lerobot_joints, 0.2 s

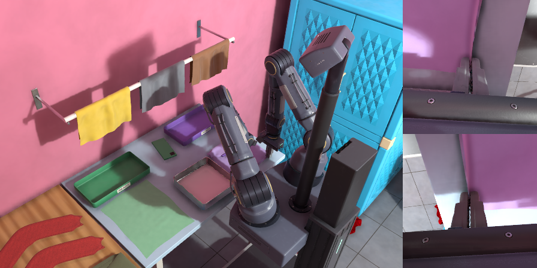R joints -21 48 -40 135 -100 -9 4, 303 -242 13, 1 0 -100, 100 -2 1, 2. L joints -29 61 11 115 -59 31 2, 311 -37 13, 0 0 -100, -100 2 0, 2. Torso joints 510. Base. Camera -486 996 1351, 54 -53 -65, -69 -72 2
{"right_j1.pos": -21.5, "right_j2.pos": 48.3, "right_j3.pos": -40.4, "right_j4.pos": 134.6, "right_j5.pos": -99.8, "right_j6.pos": -9.2, "right_j7.pos": 3.9, "right_grip.pos": 2, "left_j1.pos": -28.7, "left_j2.pos": 61.0, "left_j3.pos": 11.5, "left_j4.pos": 114.7, "left_j5.pos": -59.3, "left_j6.pos": 31.0, "left_j7.pos": 2.1, "left_grip.pos": 2, "t1.pos": 510.4, "forward.pos": 0.0, "left.pos": 0.0, "turn_left.pos": 0.0}

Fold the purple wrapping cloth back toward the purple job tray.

{"right_j1.pos": -22.2, "right_j2.pos": 49.3, "right_j3.pos": -41.2, "right_j4.pos": 133.8, "right_j5.pos": -100.9, "right_j6.pos": -10.2, "right_j7.pos": 5.5, "right_grip.pos": 3, "left_j1.pos": -28.3, "left_j2.pos": 61.6, "left_j3.pos": 11.5, "left_j4.pos": 114.3, "left_j5.pos": -59.1, "left_j6.pos": 31.2, "left_j7.pos": 1.5, "left_grip.pos": 3, "t1.pos": 509.8, "forward.pos": 0.1, "left.pos": 0.0, "turn_left.pos": 0.0}
